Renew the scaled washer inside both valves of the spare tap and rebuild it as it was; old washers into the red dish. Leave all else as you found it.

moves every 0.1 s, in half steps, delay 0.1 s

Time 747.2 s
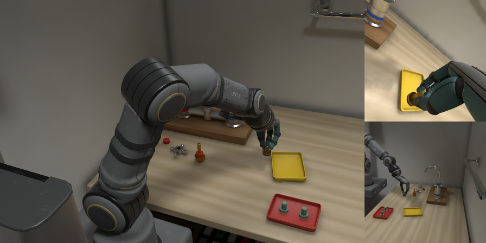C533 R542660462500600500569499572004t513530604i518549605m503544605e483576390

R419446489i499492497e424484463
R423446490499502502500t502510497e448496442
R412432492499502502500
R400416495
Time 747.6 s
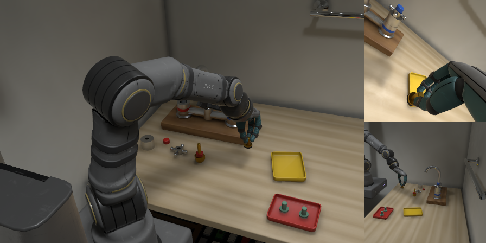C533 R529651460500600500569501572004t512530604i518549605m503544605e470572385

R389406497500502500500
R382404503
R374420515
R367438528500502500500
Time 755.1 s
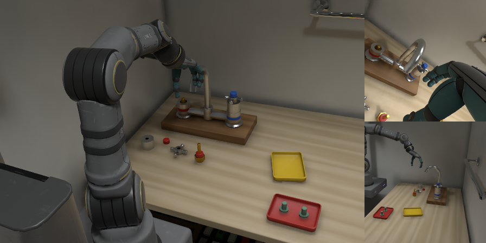C533 R495632492500600500569500572064t513501605i518578605m504578605e459570396

R513612492
R505614498
R500614500
R500612500
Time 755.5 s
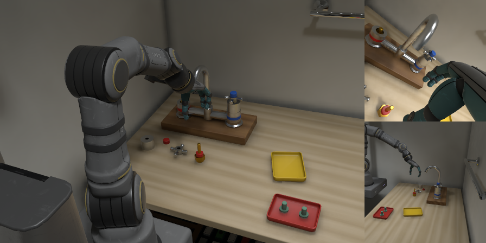C533 R498649489500600500569500573064t513501605i518578605m504578605e459570400

R500606500500500500500
R501588498
R501568498
R501540498
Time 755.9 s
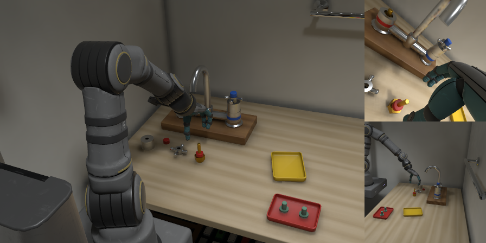C533 R498665489500600499569501573064t513501605i518578605m504578605e459572409

R500520500
hold
hold
hold
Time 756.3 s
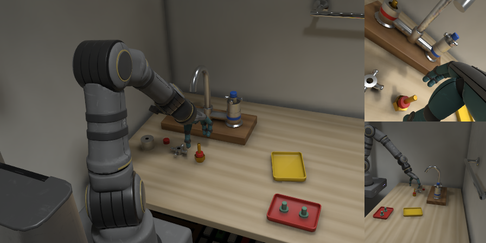C533 R498670489500600500569501573064t513501605i518578605m504578605e459573413

hold
hold
R502500501
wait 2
R501522503t500505500i500494500m500495500
R503544503t500511500i500489500m500489500
R501570503t500512500i500488500m500488500
R502580501t500511500i500488500m500488500
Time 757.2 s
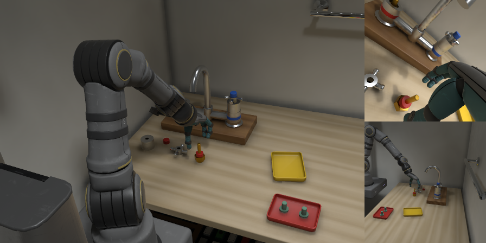C533 R498673489500600500569500573056t513505605i518573605m504574605e459573415

R500572500t500510500i500488500m500488500
R500554500t500510500i500489500m500488500
R502530501t500510500i500495500m500494500
Rt500499500m500499500
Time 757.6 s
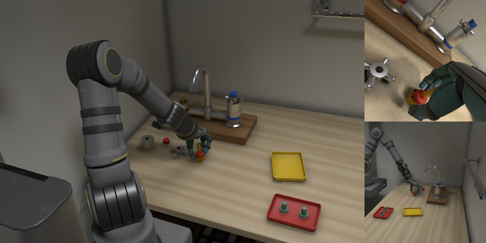C533 R498684489499600499569501573029t513517605i518558605m504559606e451579426

Rt500502499i500498499m500500499
Rt500505498i500495498m500498498
Rt500508498
Rt500509498i499494499m500495499
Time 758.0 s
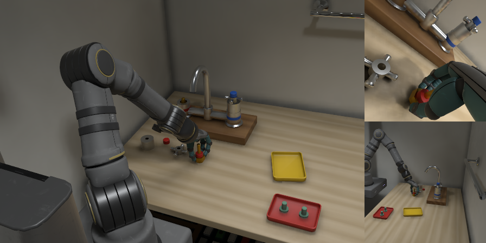C533 R498686489500600500569501573025t513519604i518556605m504557605e447581429

R500498500
R496486501
R485470505
R462444516i500495499
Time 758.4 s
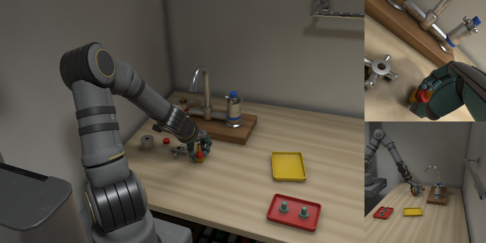C533 R498686489500600500569501573023t513520604i517555605m503556605e448581429

R436420526
R414404540
R401400548500502500500t500511498i500494498
R398404560t500512497i500493498m500495498
